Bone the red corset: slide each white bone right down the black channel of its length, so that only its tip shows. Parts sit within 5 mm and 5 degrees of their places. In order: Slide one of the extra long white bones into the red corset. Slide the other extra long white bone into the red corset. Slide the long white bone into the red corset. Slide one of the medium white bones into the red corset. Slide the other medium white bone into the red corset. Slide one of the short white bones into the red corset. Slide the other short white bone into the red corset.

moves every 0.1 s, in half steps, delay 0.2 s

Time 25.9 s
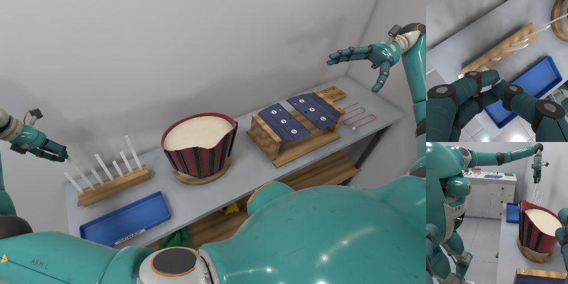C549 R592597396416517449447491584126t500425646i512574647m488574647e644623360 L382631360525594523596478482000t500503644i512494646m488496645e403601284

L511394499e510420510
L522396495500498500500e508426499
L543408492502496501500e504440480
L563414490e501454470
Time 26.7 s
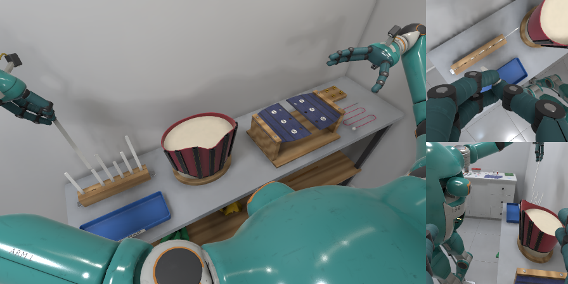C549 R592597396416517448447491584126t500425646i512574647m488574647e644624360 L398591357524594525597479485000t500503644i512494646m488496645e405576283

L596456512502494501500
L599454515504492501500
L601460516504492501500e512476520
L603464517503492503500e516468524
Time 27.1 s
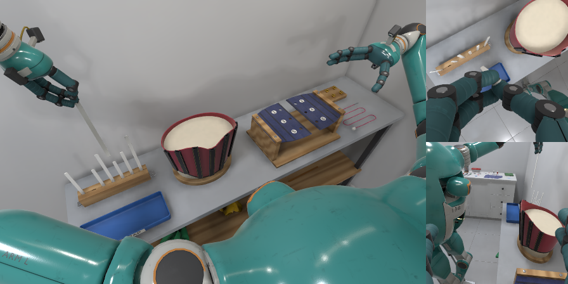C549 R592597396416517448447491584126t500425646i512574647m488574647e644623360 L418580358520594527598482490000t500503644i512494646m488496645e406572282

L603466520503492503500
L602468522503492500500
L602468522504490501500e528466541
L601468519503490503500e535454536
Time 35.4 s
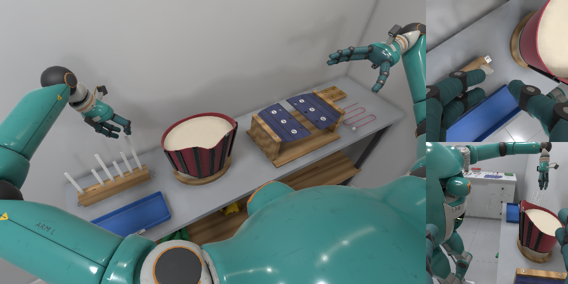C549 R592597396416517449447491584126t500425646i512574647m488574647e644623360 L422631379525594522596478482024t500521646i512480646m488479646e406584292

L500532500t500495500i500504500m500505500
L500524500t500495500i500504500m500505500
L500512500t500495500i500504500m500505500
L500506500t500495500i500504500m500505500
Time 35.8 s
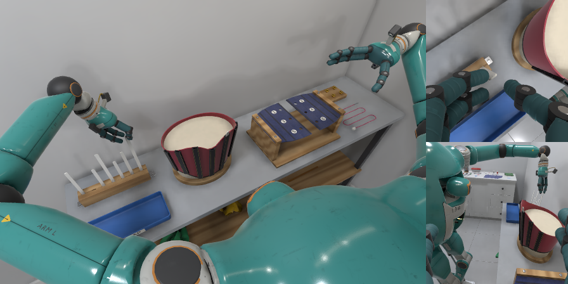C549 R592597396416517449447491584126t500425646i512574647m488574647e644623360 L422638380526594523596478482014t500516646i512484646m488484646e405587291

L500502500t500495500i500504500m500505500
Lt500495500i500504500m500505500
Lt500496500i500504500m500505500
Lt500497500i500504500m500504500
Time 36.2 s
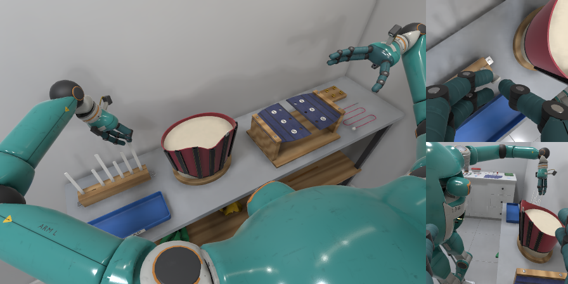C549 R592597396416517449447491584126t500425646i512574647m488574647e644623360 L422640380525594523596479481003t500510646i512488646m488490647e405588291

Li500504500m500503500
Li500505500
Lt500495498i500502499m500503499
Lt500491495i500505497m500506497
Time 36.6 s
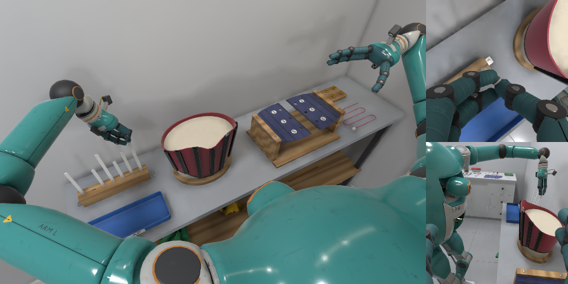C549 R592597396416517449447491584126t500425646i512574647m488574647e644623360 L422640380526594523596479481000t500506646i512492647m488495647e405588291

Lt500487493i500507496m500509495
Lt500489494m500508496
Li500508497
L500498500t500491496
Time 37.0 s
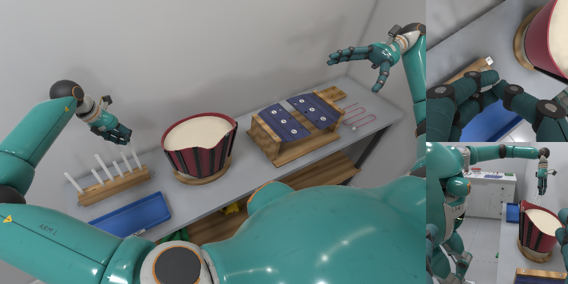C549 R592597396416517449447491584126t500425646i512574647m488574647e644623360 L422640380526594523596479481000t500503644i512494646m488497646e405588291

L500488500
L500472500
L500452500
L500434500
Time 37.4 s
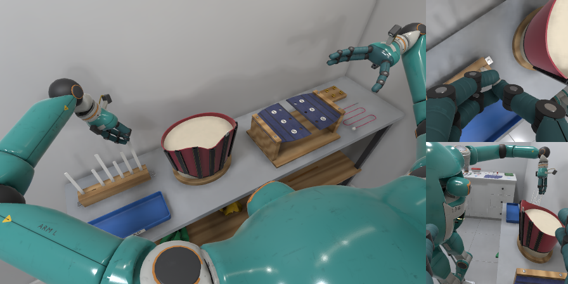C549 R592597396416517449447491584126t500425646i512574647m488574647e644623360 L422638380526594523596478481000t500503645i512494646m488497646e405587291

L505420497i500508496
L515410489
L527410473500502500500
L539418462500504500500m500508497e500464474
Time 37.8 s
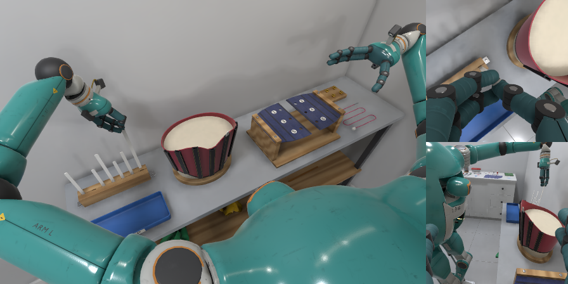C549 R592597396416517449447491584126t500425646i512574647m488574647e644623360 L423622379525594523596479481000t500503645i512494646m488497646e406583292

L548426457503504500500e500464472
L554430459503506500500e502468476
L561430464503510500500
L565432471504512501500
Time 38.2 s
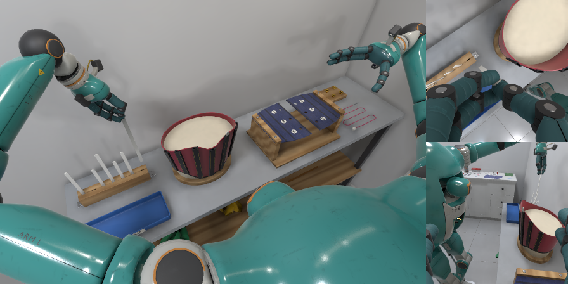C549 R592597396416517449447491584126t500425646i512574647m488574647e644623360 L432605370525594524595480478000t500503645i512494646m488497646e406575287

L572432479504514501500
L575434484506514499500
L577438488507516501500
L580442488507518501500
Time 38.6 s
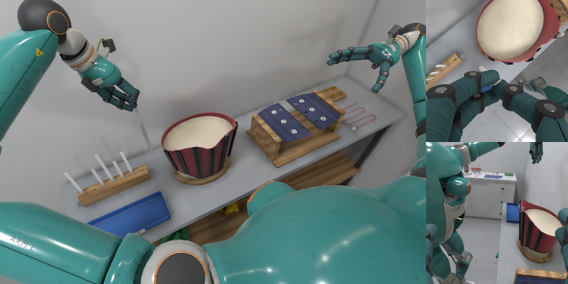C549 R592597396416517448447491584126t500425646i512574647m488574647e644623360 L447590364527593525593482469000t500503645i512494646m488497646e407569286

L587452486507516501500
L586464483507514501500
L575480481504510501500
L561492483503506500500e511484512
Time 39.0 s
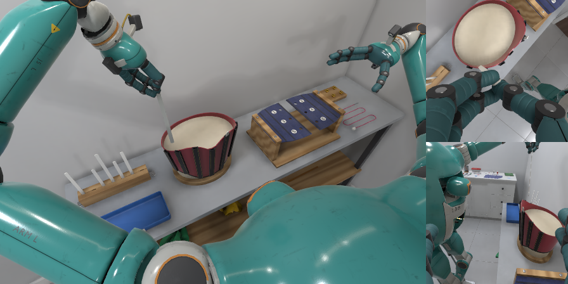C549 R592597396416517448447491584126t500425646i512574647m488574647e644623360 L465578360529592527589485457000t500503645i512494646m488497646e411564291

L543500486501504498500
L526504490
L512502495
L504502498
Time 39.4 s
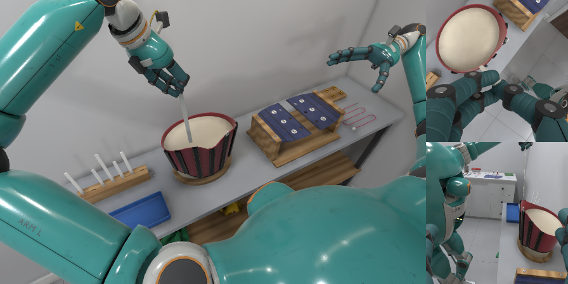C549 R592597396416517449447491584126t500425646i512574647m488574647e644624360 L477577357529592527587486453000t500503645i512494646m488497646e414561295

hold
hold
L503508497501498498500
L506516492501496498500
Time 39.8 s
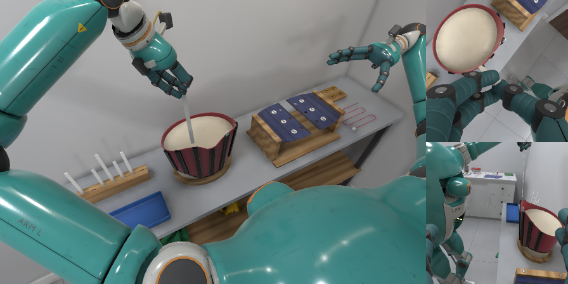C549 R592597396416517449447491584126t500425646i512574647m488574647e644623360 L478577356530592527587486453000t500503645i512494646m488497646e414561295

L506516492
L504510495500498500500
L500510500500498500500
L500514503
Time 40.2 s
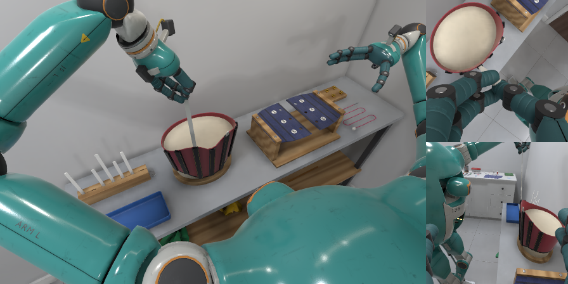C549 R592597396416517449447491584126t500425646i512574647m488574647e644623360 L479580355530591528588486454000t500503645i512494646m488497646e413562294

L500516503
L499514502
L500508500
hold
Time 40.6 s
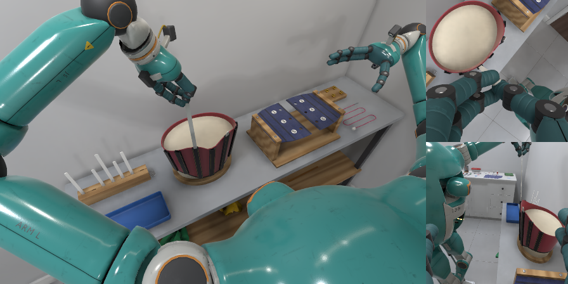C549 R592597396416517449447491584126t500425646i512574647m488574647e644623360 L479583355529591529588486455000t500503645i512494646m488497646e412563293

hold
L500514503
L499528504
L499542504
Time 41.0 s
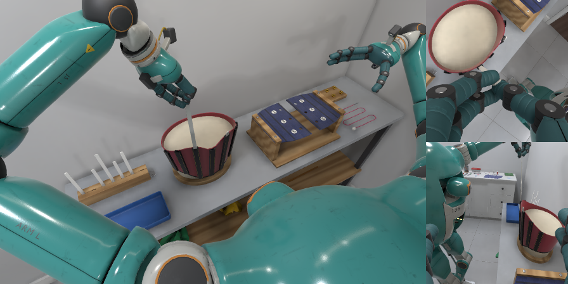C549 R592597396416517449447491584126t500425646i512574647m488574647e644623360 L479584355530591529588486455000t500503645i512494646m488497646e412563293

L499552507
L498564509i500508496
L498570509e491520492
L501572508
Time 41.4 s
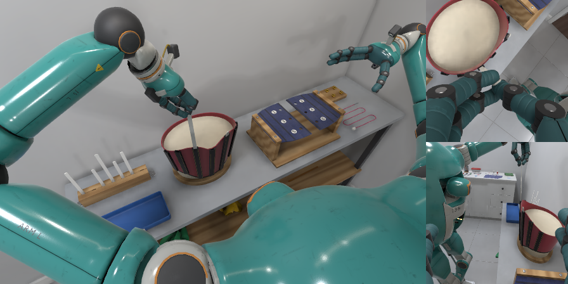C549 R592597396416517449447491584126t500425646i512574647m488574647e644623360 L479594357529591529588486455000t500503645i512494646m488497646e410567293

L501572508
L500574510
L498572509
L498572509
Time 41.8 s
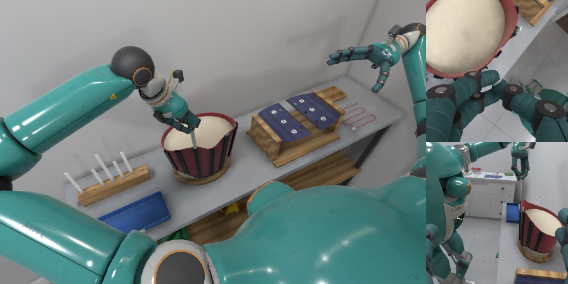C549 R592597396416517448447491584126t500425646i512574647m488574647e644623360 L479610359530591528588485455000t500503645i512494646m488497646e409572292

L499570507
L499562507
L499554507e499516504
L501540506
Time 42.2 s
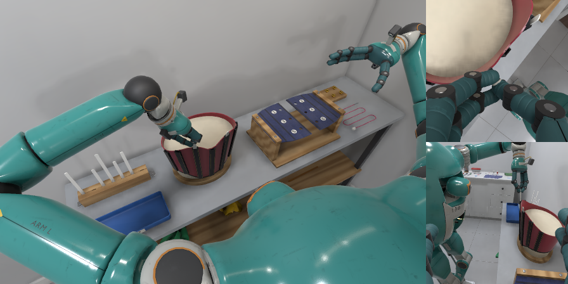C549 R592597396416517449447491584126t500425646i512574647m488574647e644623360 L479625361530591529588485455000t500503645i512494646m488497646e407579293

L500528503
L499520502
L500512500
hold
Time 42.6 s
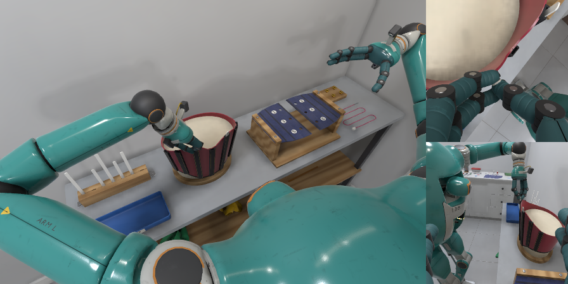C549 R592597396416517449447491584126t500425646i512574647m488574647e644623360 L479633363530591529588485455000t500503645i512494645m488497646e407582294

hold
Lt500493497i500505498m500506497
L501502498t500498499i500502499m500502499
L503498497t500501500i500499500m500499500
L503494497t500502500i500498500m500498500
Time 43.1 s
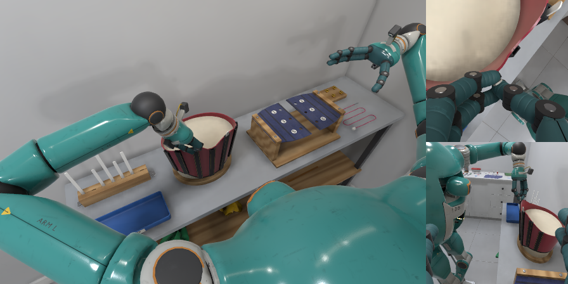C549 R592597396416517448447491584126t500425646i512574647m488574647e644623360 L479634363530591529588486455000t500503645i512495645m488497646e407583294

L504486495t500504500i500497500m500497500
L499476494t500504500i500497500m500496500
L475468495498498499500t500513500i500487500m500487500
L450466498497496500500t500514500i500483500m500486500
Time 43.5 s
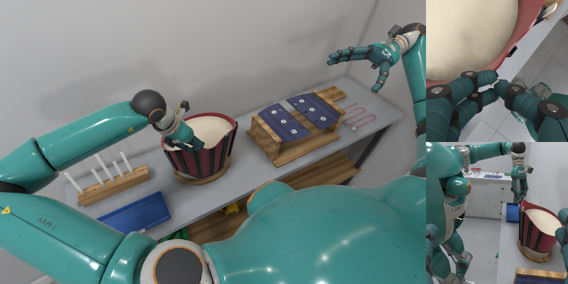C549 R592597396416517449447491584126t500425646i512574647m488574647e644623360 L479632362530591529588485455000t500506645i512490646m488494646e407582294

L425476500497494500500i500487500
L407490503494492501500i500497501
L400502505494490501500t500503501
L398510507494490501500
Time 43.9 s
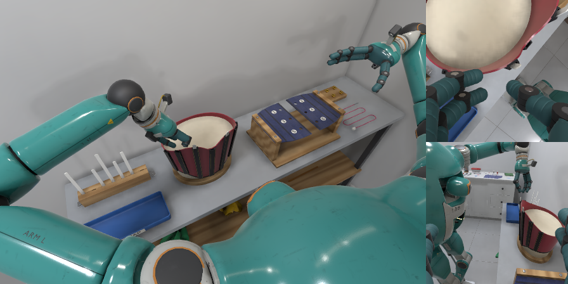C549 R592597396416517449447491584126t500425646i512574647m488574647e644623360 L467626362529592528590484459024t500520645i512476646m488481646e405579287

L398514507494490501500i500502500
L398514507494490501500e496498476
L398514507494490501500e499496486
L401514507494490501500
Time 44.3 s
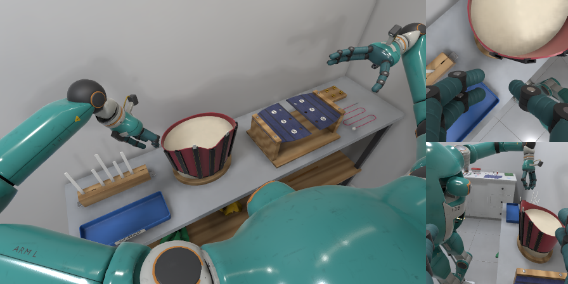C549 R592597396416517449447491584126t500425646i512574647m488574647e644623360 L444628364527593526593482466025t500522646i512479647m488480646e403580279

L398514507494490501500
L398520507493490502500
L401522507495492503500
L405522505496492502500
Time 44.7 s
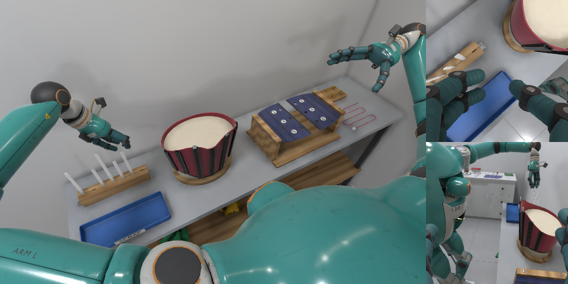C549 R592597396416517449447491584126t500425646i512574647m488574647e644623360 L422631366526594524595480474025t500522646i512479647m488480646e403580277

L419522503496492502500
L438522503496494502500
L459518502497496500500
L473512501499496502500
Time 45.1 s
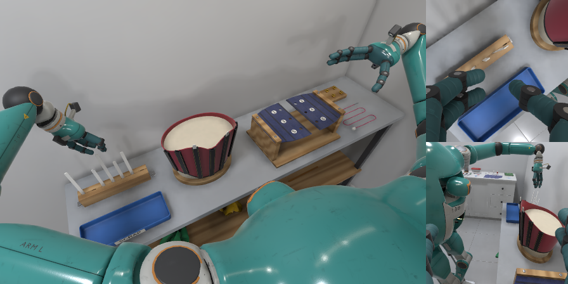C549 R592597396416517449447491584126t500425646i512574647m488574647e644623360 L403636367524595522596480480025t500522646i512479647m488480646e403584280

L486506501
hold
hold
hold
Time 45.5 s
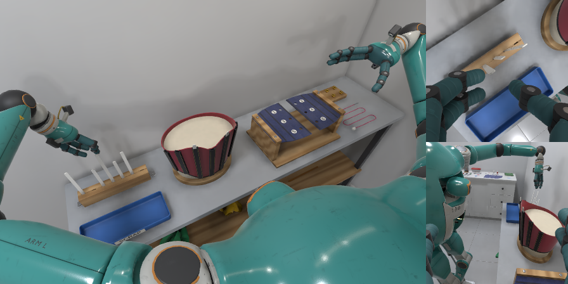C549 R592597396416517449447491584126t500425646i512574647m488574647e644623360 L398638367523595522596480482025t500522646i512479647m488480646e403586282

L503516503501500498500t500494500i500505500m500504500
L506532502500500497500
L504538501t500494500i500505500m500504500
L500534500t500494500i500505500m500504500
L500524500t500494500i500505500m500504500
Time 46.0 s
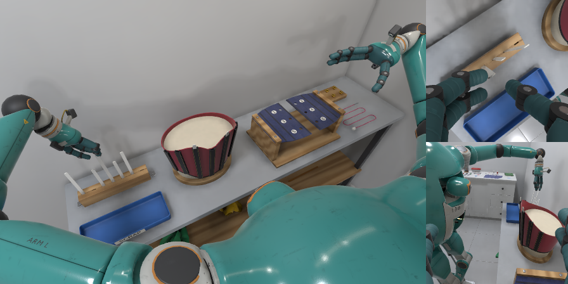C549 R592597396416517449447491584126t500425646i512574647m488574647e644623360 L398643368524595521596479482017t500517646i512483647m488483646e403587283

L500514500t500494500i500505500m500504500
Lt500494500i500505500m500504500
Lt500494500i500505500m500504500
Li500505500m500504500
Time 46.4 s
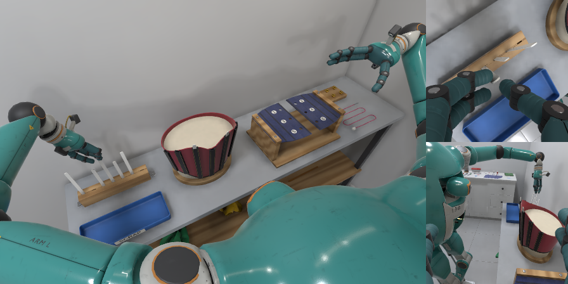C549 R592597396416517449447491584126t500425646i512574647m488574647e644623360 L398647368524595521596479482006t500510646i512488647m488487646e403589283

Li500505500m500504500
Li500505500m500505501
Li500501499m500505500
Lt500497499i500502499m500501500
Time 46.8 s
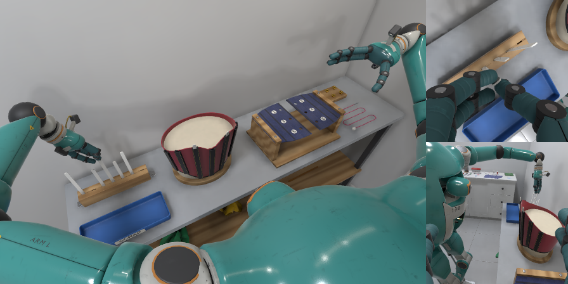C549 R592597396416517449447491584126t500425646i512574647m488574647e644623360 L398647368524595521596479482000t500506646i512493647m488491646e403589283

Lt500492496i500505497m500503497
Lt500488494i500509496m500505496
Lt500488494i500511496m500507497
Lt500490495i500510496m500506497
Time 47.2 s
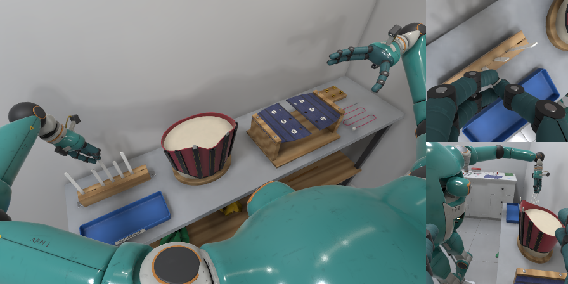C549 R592597396416517449447491584126t500425646i512574647m488574647e644623360 L398647368524595522596479482000t500504645i512493647m488494646e403589283

hold
L500498500i500510495
L500486500
L500470500
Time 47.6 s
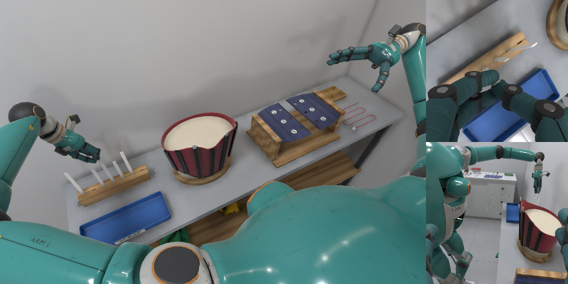C549 R592597396416517449447491584126t500425646i512574647m488574647e644623360 L398647368524595522596479482000t500503645i512494647m488495645e403589283

L500450500
L500432500
L503412500e506464502
L507400498
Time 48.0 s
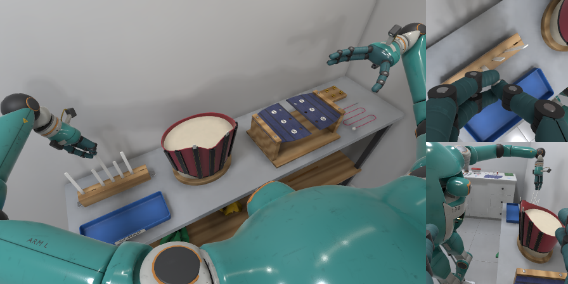C549 R592597396416517449447491584126t500425646i512574647m488574647e644623360 L398639368524595522596479482000t500503645i512494646m488495645e403587283

L523400488
L542408478500500500500
L560418469503500500500
L571426468503500500500
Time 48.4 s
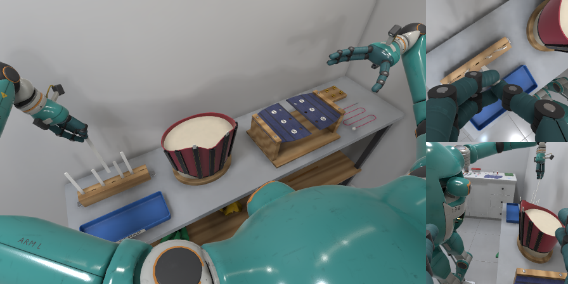C549 R592597396416517448447491584126t500425646i512574647m488574647e644623360 L402617366524595522596480482000t500503645i512494646m488495645e404579282

L578434474502500501500
L585438485502500501500
L590444494504500501500
L594448500504500501500
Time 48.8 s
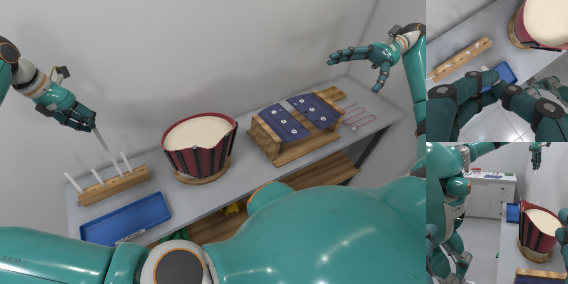C549 R592597396416517448447491584126t500425646i512574647m488574647e644623360 L418602359523595524597481482000t500503645i512494646m488495645e404573275

L596450506504500501500e511474525
L598452511504500501500e513476534
L599454515504500501500e516478544
L598458516506500502500
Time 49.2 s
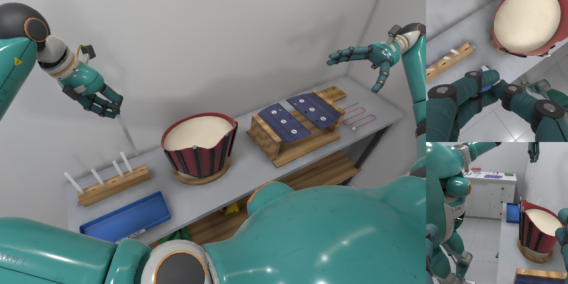C549 R592597396416517448447491584126t500425646i512574647m488574647e644623360 L438590359521594527597484482000t500503645i512494646m488495645e406569278

L598460516506502502500
L599466515504502501500
L602482512504500501500
L606502510504500501500
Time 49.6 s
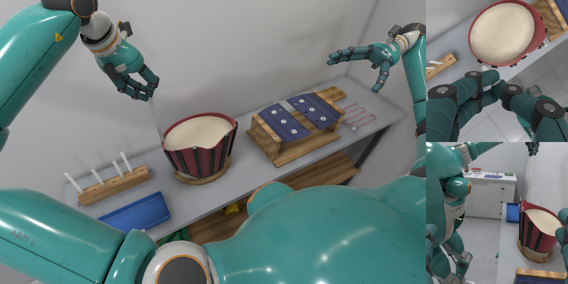C549 R592597396416517448447491584126t500425646i512574647m488574647e644623360 L460581362519593530597487481000t500503645i512494646m488495645e410563289

L601524506504500501500e530486548
L591542503e525494542
L574548499e519500534
L554544498
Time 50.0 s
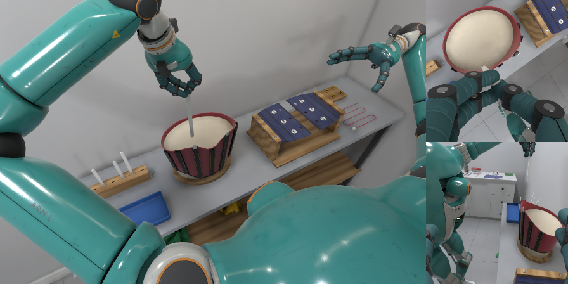C549 R592597396416517448447491584126t500425646i512574647m488574647e644623360 L483583363517593533598489481000t500503645i512494646m488495645e417559301

L535532498
L523520498503502500500
L511512499
hold
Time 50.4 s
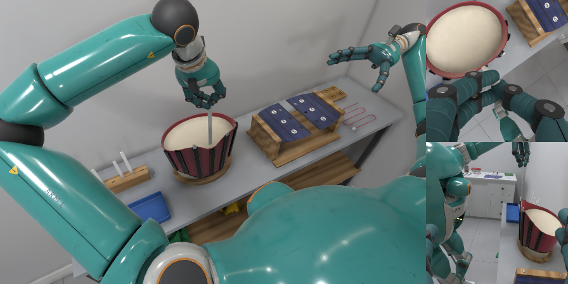C549 R592597396416517449447491584126t500425646i512574647m488574647e644623360 L493592363517593533598489481000t500503645i512494646m488495645e421560307

hold
Lt500492496i500511495
hold
L501508498500496500500
L504514495500492500500
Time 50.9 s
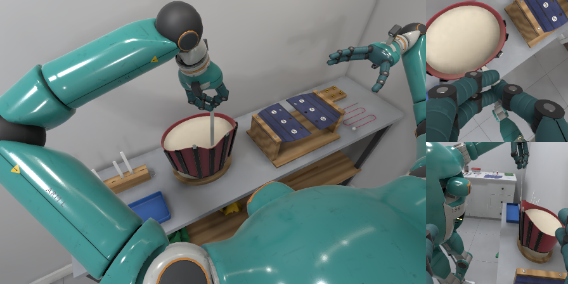C549 R592597396416517449447491584126t500425646i512574647m488574647e644623360 L494593363517592534597489480000t500503645i512494646m488495645e421560308

L504514495
L504510498500496503500
L502512501
L499514502500500500500
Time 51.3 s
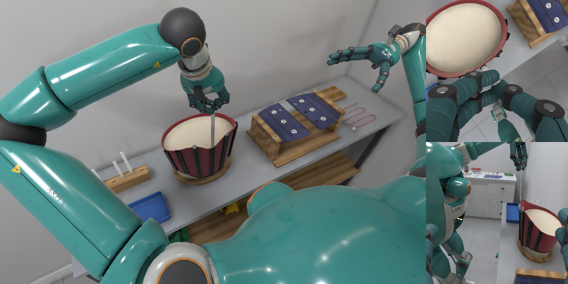C549 R592597396416517449447491584126t500425646i512574647m488574647e644623360 L495595362516592535598489484000t500503645i512494646m488495645e421560308

L499516502
L499514502
hold
L500502500
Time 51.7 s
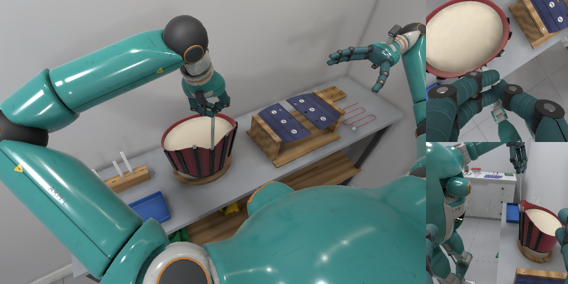C549 R592597396416517449447491584126t500425646i512574647m488574647e644623360 L495598362515593535598490485000t500503645i512494646m488495645e421561309

hold
hold
L499512502
L497526503
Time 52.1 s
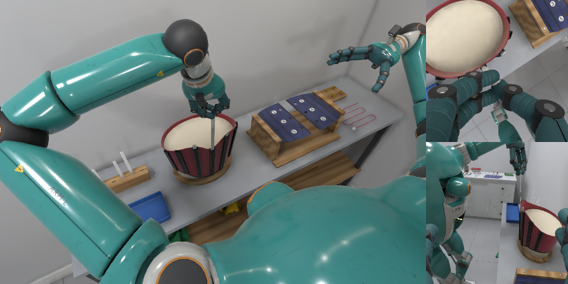C549 R592597396416517449447491584126t500425646i512574647m488574647e644623360 L495599362515593535598490485000t500503645i512494646m488495645e421562309

L496542505
L496556507
L498566509498500506500
L498570509494498513500e511516525
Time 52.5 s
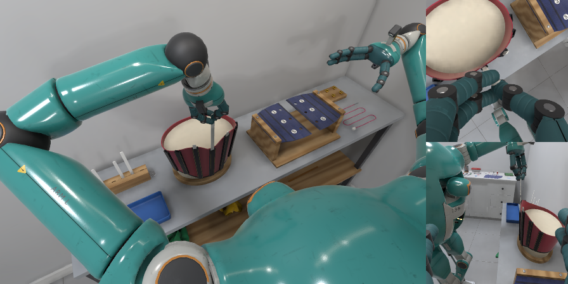C549 R592597396416517449447491584126t500425646i512574647m488574647e644623360 L494606363515593535598490485000t500503645i512494646m488495645e420565309

L498572509490496518500e525510536
L500572510488496524500
L500574510486496527500
L500568510487496525500
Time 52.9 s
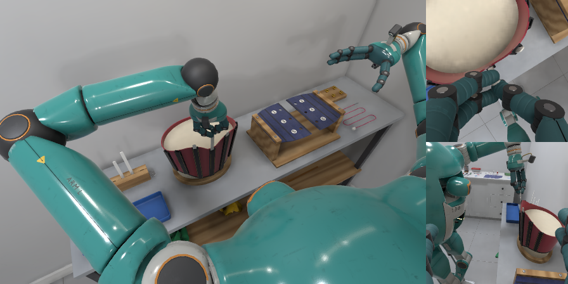C549 R592597396416517449447491584126t500425646i512574647m488574647e644623360 L493622366504595530599500487000t500503645i512494646m488495645e422569314

L499562507488496524500
L498554506491498521500
L499540504494498513500
L497528503498498506500
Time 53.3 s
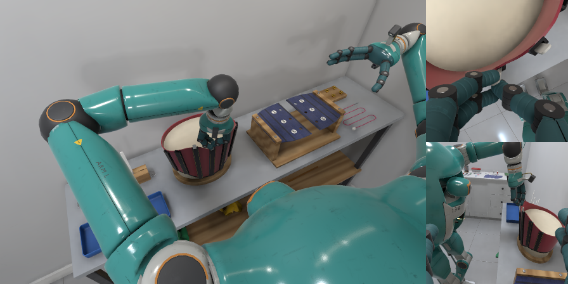C549 R592597396416517448447491584126t500425646i512574647m488574647e644623360 L493636367485597520598517489000t500503645i512495646m488495645e431573326

L497518503
L499512502
hold
L500506500499500502500
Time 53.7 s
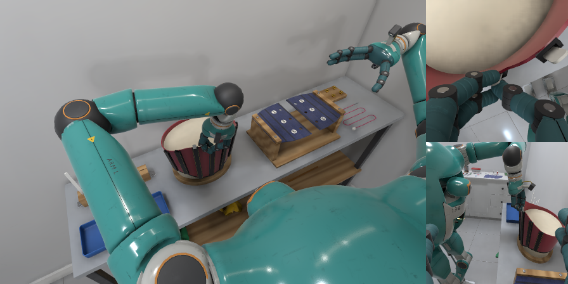C549 R592597396416517449447491584126t500425646i512574647m488574647e644623360 L492642368481596519597521490000t500503645i512495646m488495645e435576329

hold
hold
L501504498t500496499i500506498m500503499
L501502498t500501500i500501500m500501500
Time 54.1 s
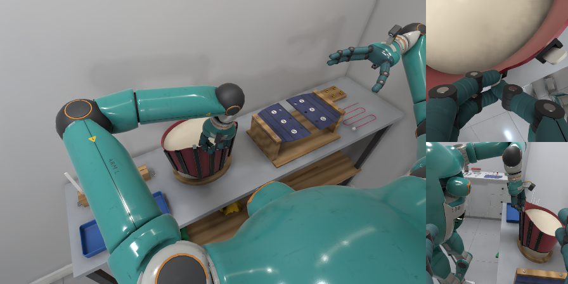C549 R592597396416517449447491584126t500425646i512574647m488574647e644623360 L493642368480596519597522490000t500502644i512495646m488495645e435576330

L504500498t500502500i500499500m500498500
L507496498t500503500i500497500m500497500
L508488496t500504500i500496500m500496500
L509474495t500510500i500493499m500491500
